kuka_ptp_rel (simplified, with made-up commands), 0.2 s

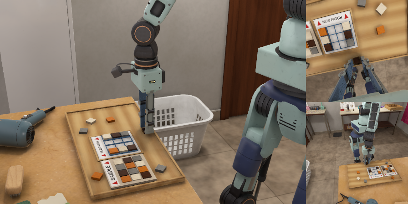R joints 13 44 -18 110 27 29 -33, 434 -214 40, 0 0 -100, -30 -95 0, 31. Torso joints 431. Base. Camera 1099 660 653, -55 -70 -44, -79 62 0

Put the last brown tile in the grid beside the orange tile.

PTP_REL {A1 0.17, A2 0.42, A3 0.19, A4 -0.19, A5 0.12, A6 -0.22, A7 -0.10}
